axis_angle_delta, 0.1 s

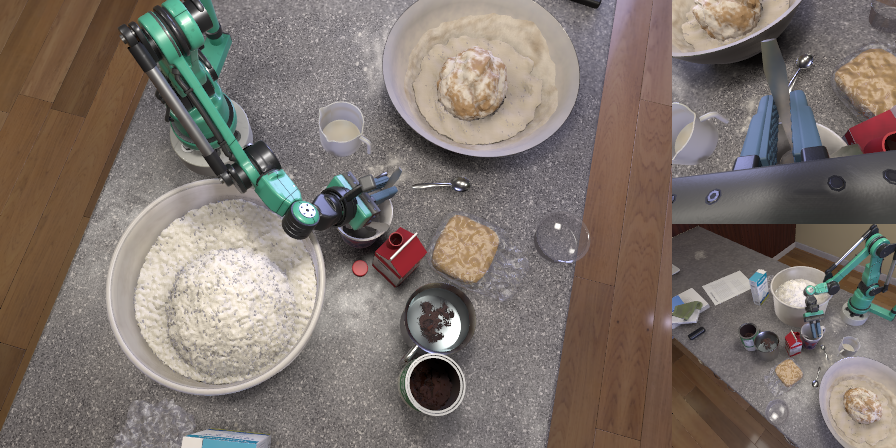R 333 -64 149, 54 63 -56, 77 -64 3, 10. Camera 341 -372 959, -8 28 -96, 96 27 0

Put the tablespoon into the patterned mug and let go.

position: 0.0 0.0 0.0; gripper: 2.8
